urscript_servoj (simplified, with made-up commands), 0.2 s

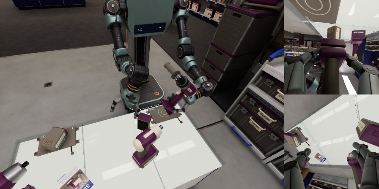R joints 33 -1 86 -25 -110 -80, 587 -318 174, 10 -37 -92, 35 88 -32, 108, tips 0 -63 145, 12 62 147, -12 61 146. L joints 39 -5 41 -112 84 -6, 602 -40 139, -1 -95 -31, 100 0 -3, 58, tips 0 40 145, 12 -35 147, -12 -35 147. Torso joints 459. Camera 1021 -396 746, -66 26 -71, 34 94 3
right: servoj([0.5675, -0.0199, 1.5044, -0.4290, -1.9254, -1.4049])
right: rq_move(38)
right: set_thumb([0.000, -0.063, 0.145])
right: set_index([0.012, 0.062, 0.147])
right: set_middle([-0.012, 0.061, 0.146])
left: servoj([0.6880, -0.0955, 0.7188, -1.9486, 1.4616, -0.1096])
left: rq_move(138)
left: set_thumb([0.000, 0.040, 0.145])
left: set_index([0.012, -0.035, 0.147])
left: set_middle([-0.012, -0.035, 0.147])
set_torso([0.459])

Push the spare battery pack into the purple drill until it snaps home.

right: servoj([0.5965, -0.0635, 1.4676, -0.3598, -1.9357, -1.2176])
right: rq_move(36)
right: set_index([0.012, 0.062, 0.146])
right: set_middle([-0.012, 0.062, 0.146])
left: servoj([0.6838, -0.0967, 0.7416, -1.9646, 1.4670, -0.0888])
left: rq_move(167)
left: set_thumb([0.000, 0.013, 0.138])
left: set_index([0.012, -0.016, 0.142])
left: set_middle([-0.012, -0.011, 0.141])
